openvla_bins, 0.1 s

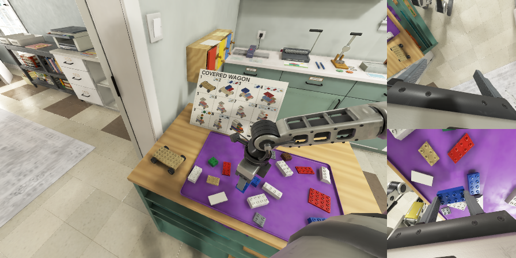R 177 171 511, 0 75 67, 69 -49 54, 56. L -395 41 159, 0 74 67, -91 27 -30, 110. Base. Head -24 42. Camera 560, 0 -74 -67

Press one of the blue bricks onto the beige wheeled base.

111 123 135 128 126 127 107 128 128 128 128 128 128 255 128 128 128 128 128
